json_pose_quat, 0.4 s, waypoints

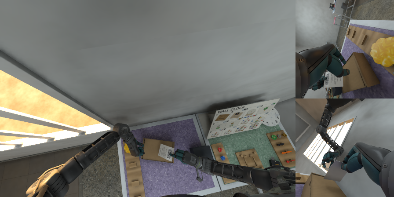R 146 -144 167, 44 78 -45, 33 33 89, 0, tips 16 40 124, 18 50 125, 6 45 63, -10 43 56. L 211 24 121, -9 -60 -79, 99 -15 0, 11, tips 15 -28 125, 15 -65 125, 6 -43 74, -10 -40 66. Base. Head -11 69. Camera 215 -11 989, 35 -7 -93, -20 -98 0
{"right": {"position": [0.146, -0.144, 0.167], "rotation": [0.103, 0.268, 0.808, 0.515], "gripper": 0.000, "thumb": [0.016, 0.040, 0.124], "index": [0.018, 0.050, 0.125], "middle": [0.006, 0.045, 0.063], "ring": [-0.010, 0.043, 0.056]}, "left": {"position": [0.211, 0.024, 0.121], "rotation": [0.212, 0.718, 0.616, -0.244], "gripper": 0.011, "thumb": [0.015, -0.028, 0.125], "index": [0.015, -0.065, 0.125], "middle": [0.006, -0.043, 0.074], "ring": [-0.010, -0.040, 0.066]}, "base": [0.000, 0.000, 0.000], "head": [-0.199, 1.200]}

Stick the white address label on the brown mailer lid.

{"right": {"position": [0.178, -0.088, 0.167], "rotation": [0.077, 0.145, 0.847, 0.506], "thumb": [0.017, 0.052, 0.120], "index": [0.019, 0.037, 0.120], "middle": [0.006, 0.044, 0.063], "ring": [-0.010, 0.044, 0.056]}, "left": {"position": [0.212, 0.024, 0.121], "index": [0.014, -0.066, 0.126], "ring": [-0.010, -0.040, 0.067]}}
